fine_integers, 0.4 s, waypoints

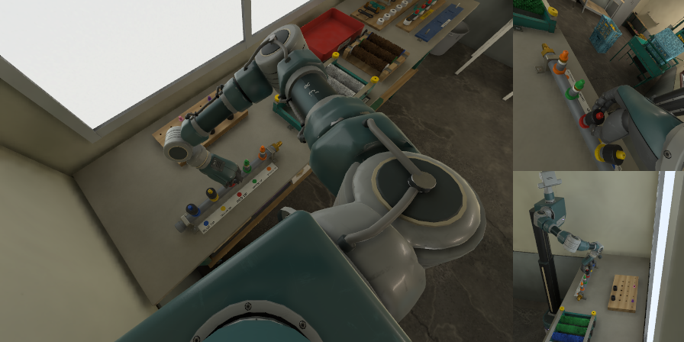R 373 -106 109, 0 1 -100, -76 -66 0, 24, tips 14 28 124, 25 67 126, 6 67 125, -10 40 61, -21 40 55. Base. Head -34 66. Camera 103 -37 753, 33 -23 -91, -57 -82 0
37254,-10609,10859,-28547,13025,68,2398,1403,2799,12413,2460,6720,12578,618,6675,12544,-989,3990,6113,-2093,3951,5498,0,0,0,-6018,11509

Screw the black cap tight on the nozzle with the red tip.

37185,-10617,10800,-20573,23574,160,955,1637,3620,12225,2294,5971,12380,618,6150,12340,-987,4042,5758,-2108,4042,5239,-1,-4,1,-6018,11509
